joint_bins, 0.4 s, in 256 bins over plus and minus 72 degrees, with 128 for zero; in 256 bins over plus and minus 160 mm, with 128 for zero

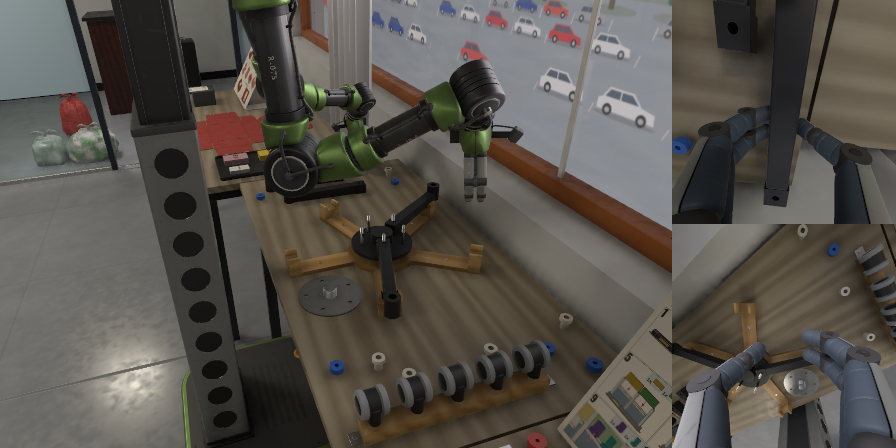R joints 25 -2 122 44 -104 111, 450 -299 292, 11 0 -99, -50 -87 -6, 40, tips 0 -29 145, 12 28 147, -12 28 146. L joints 27 12 66 -40 -64 -102, 478 490 58, 0 0 -100, -2 100 0, 21, tips 0 19 144, 12 -19 147, -12 -19 147. Torso joints 727. Base. Camera -82 -1074 740, 25 83 -50, 95 -31 -3

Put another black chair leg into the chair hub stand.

128 128 128 128 128 128 80 128 128 128 128 128 128 128 128 128 128 128 130 128 127 127 13 128 128 128 128 128 128 128 128 128 128 128 128 128
